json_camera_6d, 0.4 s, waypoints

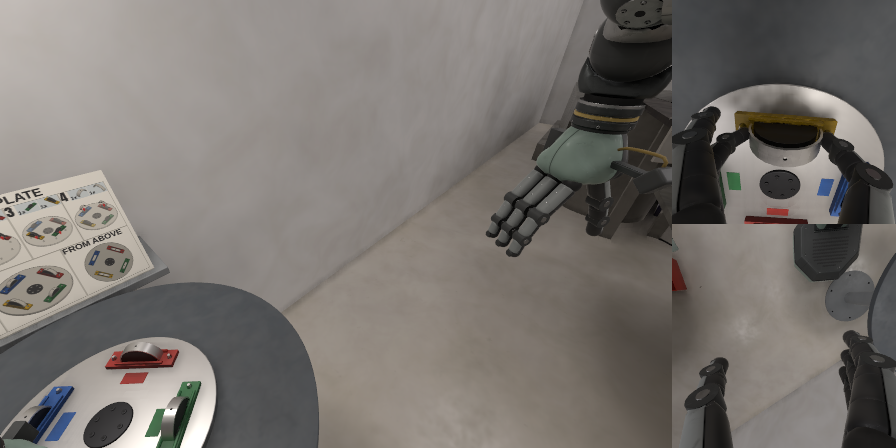R 308 10 426, 0 84 54, -98 10 -15, 126, tips 0 -75 145, 23 74 147, 0 74 147, -23 74 147. L -384 380 393, 1 83 56, -100 3 -2, 79, tips 0 51 145, 23 -78 145, 0 -46 146, -23 -78 145. Base. Camera 583, 0 -84 -55
{"right": {"position": [0.308, 0.010, 0.426], "rotation": [0.177, 0.527, -0.831, -0.984, 0.099, -0.147], "gripper": 0.126, "thumb": [0.000, -0.075, 0.145], "index": [0.023, 0.074, 0.147], "middle": [0.000, 0.074, 0.147], "ring": [-0.023, 0.074, 0.147]}, "left": {"position": [-0.384, 0.380, 0.393], "rotation": [0.037, 0.556, -0.830, -0.999, 0.031, -0.024], "gripper": 0.079, "thumb": [0.000, 0.051, 0.145], "index": [0.023, -0.078, 0.145], "middle": [0.000, -0.046, 0.146], "ring": [-0.023, -0.078, 0.145]}, "base": [0.000, 0.000, 0.000]}

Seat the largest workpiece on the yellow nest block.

{"right": {"position": [0.308, 0.010, 0.426], "rotation": [0.177, 0.527, -0.831, -0.984, 0.098, -0.148], "gripper": 0.126, "thumb": [0.000, -0.075, 0.145], "index": [0.023, 0.074, 0.147], "middle": [0.000, 0.074, 0.147], "ring": [-0.023, 0.074, 0.147]}, "left": {"position": [-0.384, 0.381, 0.394], "rotation": [0.037, 0.556, -0.830, -0.999, 0.032, -0.023], "gripper": 0.078, "thumb": [0.000, 0.052, 0.145], "index": [0.023, -0.078, 0.145], "middle": [0.000, -0.047, 0.146], "ring": [-0.023, -0.078, 0.145]}, "base": [0.000, 0.000, -0.001]}
